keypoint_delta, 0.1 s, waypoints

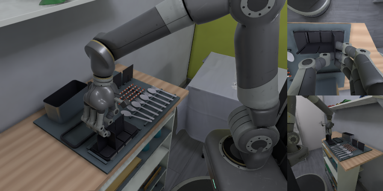R -130 564 560, -8 99 -11, -61 -13 -78, 0, tips 0 -12 174, 30 6 177, 0 8 177, -30 8 177. Base. Camera 681, 1 60 80, 100 -2 0

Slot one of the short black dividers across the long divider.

R501500499499500500499500500t500498500i500501500m500501500r500501500 B500500500
